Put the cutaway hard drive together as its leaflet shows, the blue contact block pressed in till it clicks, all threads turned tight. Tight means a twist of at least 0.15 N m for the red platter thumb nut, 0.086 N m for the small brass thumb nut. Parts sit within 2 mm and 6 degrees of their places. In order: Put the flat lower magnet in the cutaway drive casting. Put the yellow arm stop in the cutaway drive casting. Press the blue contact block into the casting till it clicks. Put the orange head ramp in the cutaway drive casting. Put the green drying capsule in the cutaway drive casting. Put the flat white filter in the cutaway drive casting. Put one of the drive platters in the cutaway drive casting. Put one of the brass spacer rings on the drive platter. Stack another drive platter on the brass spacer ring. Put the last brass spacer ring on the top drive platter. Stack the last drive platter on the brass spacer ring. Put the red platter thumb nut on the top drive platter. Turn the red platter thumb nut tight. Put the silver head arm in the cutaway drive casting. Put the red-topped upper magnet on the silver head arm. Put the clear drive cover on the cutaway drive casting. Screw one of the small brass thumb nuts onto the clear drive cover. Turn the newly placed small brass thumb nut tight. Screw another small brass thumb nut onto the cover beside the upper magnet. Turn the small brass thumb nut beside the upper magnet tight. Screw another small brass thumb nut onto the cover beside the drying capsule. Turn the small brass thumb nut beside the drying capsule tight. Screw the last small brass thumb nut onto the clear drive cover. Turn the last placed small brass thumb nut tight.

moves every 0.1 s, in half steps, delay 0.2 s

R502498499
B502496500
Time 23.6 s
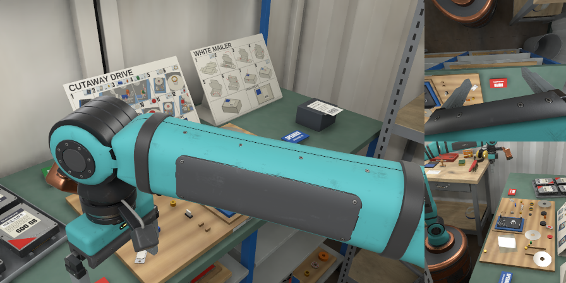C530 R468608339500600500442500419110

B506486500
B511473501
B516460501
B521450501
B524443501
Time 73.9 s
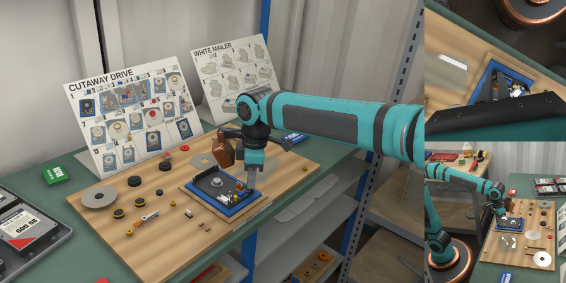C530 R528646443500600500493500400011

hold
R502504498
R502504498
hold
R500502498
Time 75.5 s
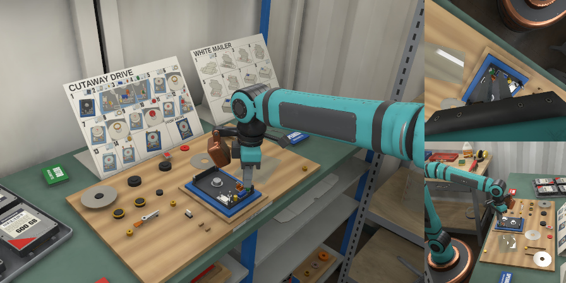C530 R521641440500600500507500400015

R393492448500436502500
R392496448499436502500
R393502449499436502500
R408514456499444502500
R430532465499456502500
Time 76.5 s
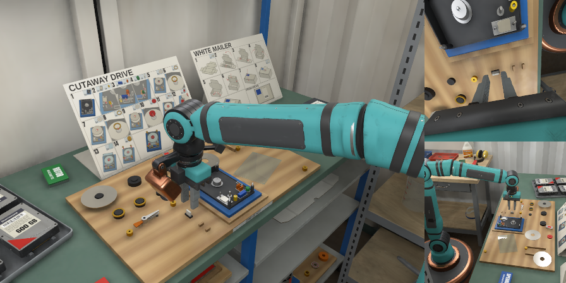C530 R487647425500600500570500429026

hold
hold
hold
R500510500
R500520500500502500500
R501528499
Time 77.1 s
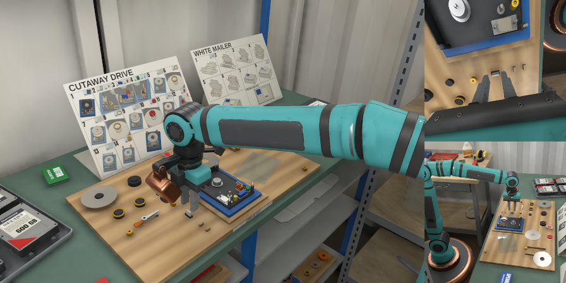C530 R487648425500600500570500429026

R501524499
R501516499
R500508500
R501502499
R501500499
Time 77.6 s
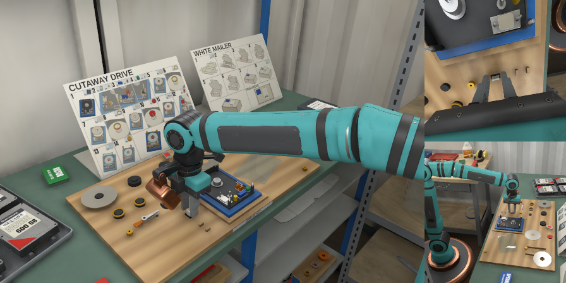C530 R487653425500600500570500428026

R501498499500500500494
hold
hold
R501498499500500500494
hold
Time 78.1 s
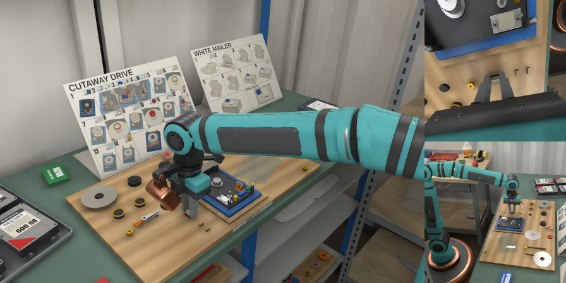C530 R487653425500600500570500428020

R501498499500500500494
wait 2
R501496499
R501486499
R503474500
R509452505
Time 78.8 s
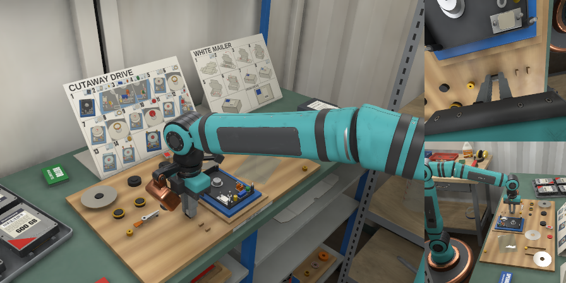C530 R487653425500600500570500428015

R520438514
R546442533
R572458552
R592478569
R599488576
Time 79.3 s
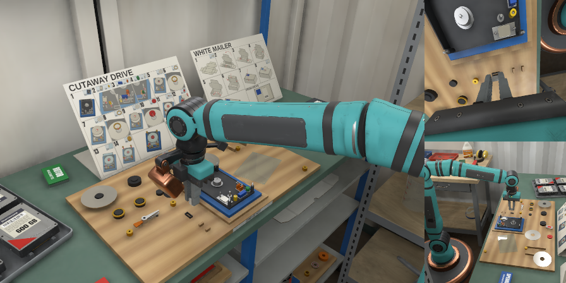C530 R491643428500600500570500428015

R602494576
R600496575
R590506568
R577516558
R549524536
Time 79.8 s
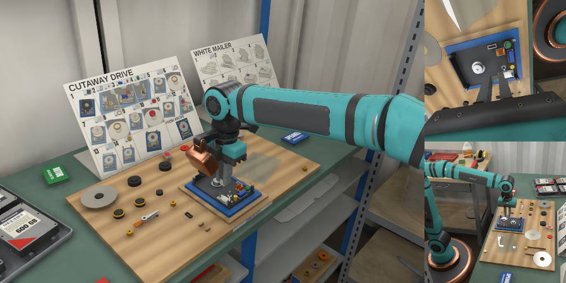C530 R513641445499600499570500428015

R526526516
R506520503
hold
hold
R501498499
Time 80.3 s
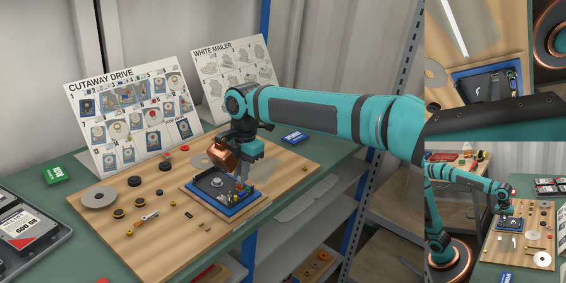C530 R521646451500600500570500428015

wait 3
R500500497
R500504497501502501500
hold
R501504499
R501504499
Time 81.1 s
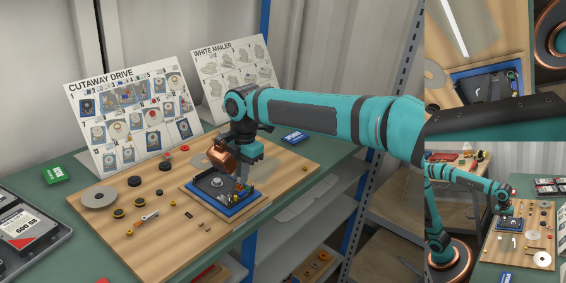C530 R521647451500600500569500428015

R501504499
R501504499
R501502499
R501504499
hold
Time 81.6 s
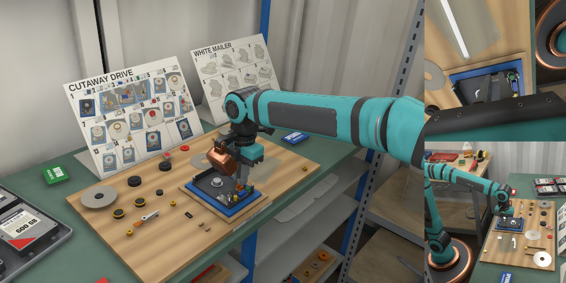C530 R521648451500600500569500428015

hold
R501500499
hold
hold
R501500499500500500510
R501500499500500500504
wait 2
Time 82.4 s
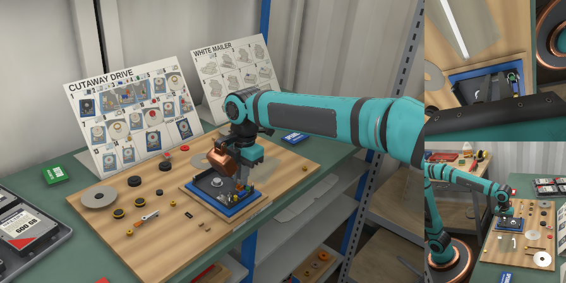C530 R521649451500600500569500428025

hold
hold
R500486497
R500470500
R490454513500512500500
R477448536500530500500
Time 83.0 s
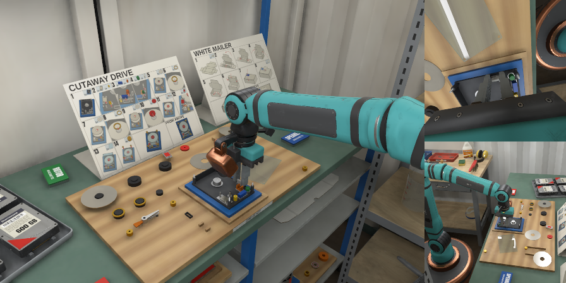C530 R521646451500600500569500427019

R456458563500552500540
R444476584500568500540
R435494594500576500540
R434502598500580500540
R434504599500580500540
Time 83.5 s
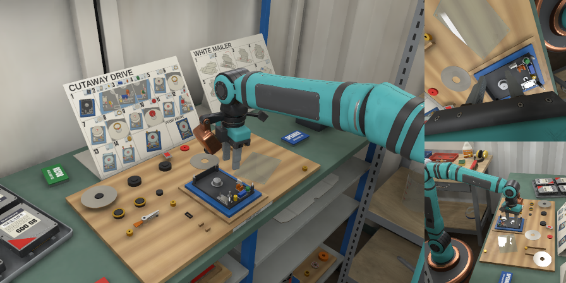C530 R512639465500600500536500407060

R435508597500580500523
R442518586502570500500
R455534567502556500500
R471540542502534502500
R488536519502516502500
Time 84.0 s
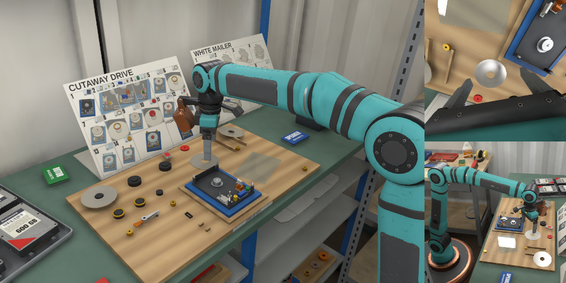C530 R498643486500600499479499402105

R497524503
R501512498
R499502498500500500500
hold
hold
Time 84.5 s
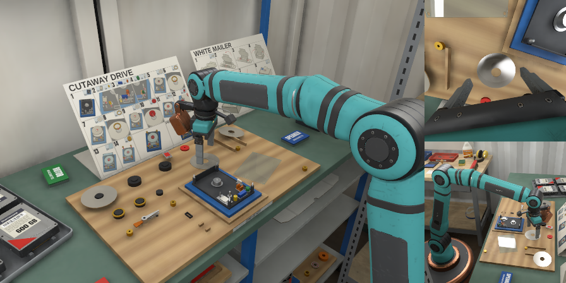C530 R496649489500600500472500404105

hold
R501514496
R498528494
R498534494
R499528496
R499516498
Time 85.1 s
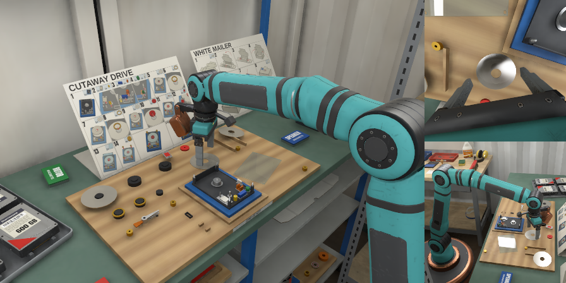C530 R496652488500600500472500404105

R499510498
hold
R501502498500500500494
hold
R501500498500500500494
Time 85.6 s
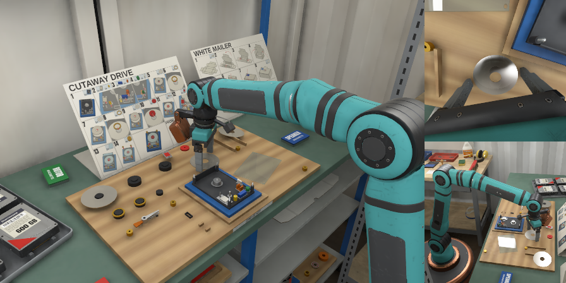C530 R495655488500600500472500404105

hold
R501500498500500500494
hold
hold
R499490498
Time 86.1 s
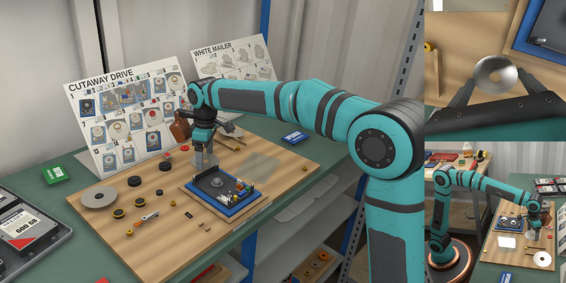C530 R496655488500600500472500404094

R499474498
R499448498
R502426493
R508420471500506500500
R515428444500512500500
R524452411500518500500
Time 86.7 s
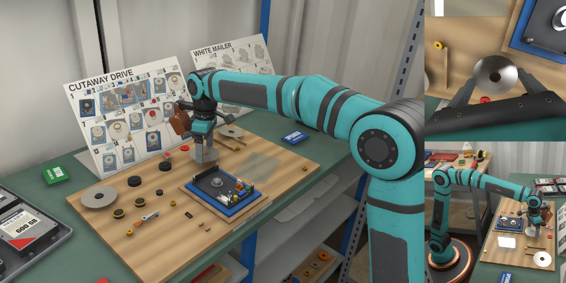C530 R496645487500600500471500404094

R527474390500520500500
R530492377500524500500
R530500376500524500500
R530510389500522500500
R526520407498518501500
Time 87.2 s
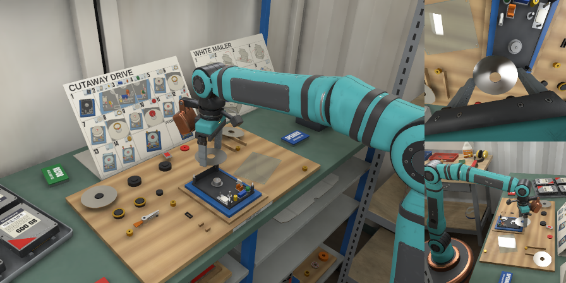C530 R502639464500600501456501410094

R516528441498512501500
R507528473
R500520493
hold
R502500499
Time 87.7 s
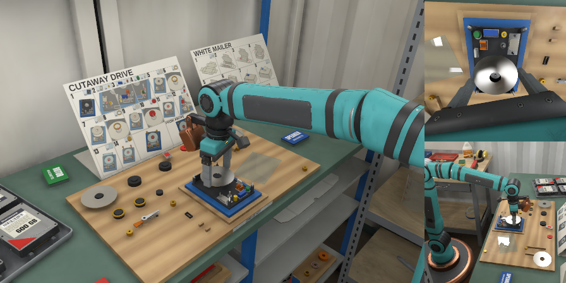C530 R505645452500600500449500414094

hold
hold
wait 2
R501500497
R501502497
R501504497
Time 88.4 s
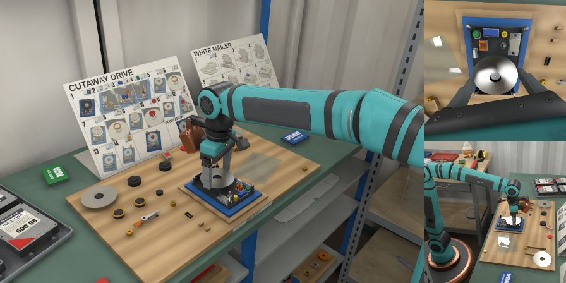C530 R505645452500600500449500414094

R502504499
R502508499
R502510499
R501514497
R501514497
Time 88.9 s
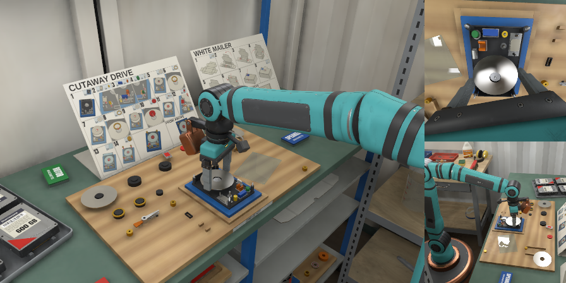C530 R505647452500600500449500414094

R501512497
R502506499
R502502499
hold
hold
